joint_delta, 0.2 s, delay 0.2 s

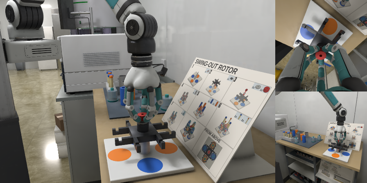R joints 70 49 89 0 42 63, 258 -561 134, 0 0 -100, -68 -73 0, 25, tips 0 -21 146, 18 -7 146, 12 15 146, -11 17 146, -20 -6 146. Torso joints 839. Base. Camera -86 -1059 376, 53 80 -27, 83 -56 -3

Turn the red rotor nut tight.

R501498502500503987485t500512494i481508488m487484488r512481487l520505489 B500500500
